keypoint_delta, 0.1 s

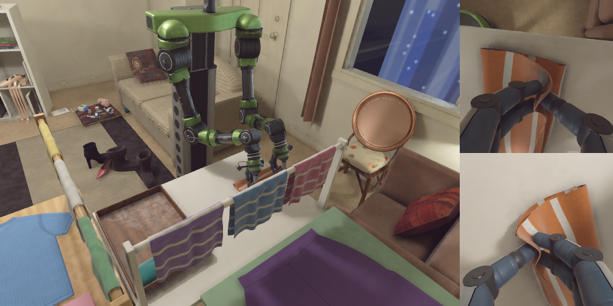R 147 937 1031, -2 100 5, -34 -5 94, 0, tips 0 -8 146, 12 5 147, -12 5 147. L 282 938 1135, -4 100 4, 60 6 -80, 0, tips 0 10 145, 12 -2 146, -12 -3 147. Base. Camera 1004, 3 59 80, 100 -5 0

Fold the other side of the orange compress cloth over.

R501503499t500515493i500488495m500488494 L501502499t500486494i500508496m500511495 B500500500
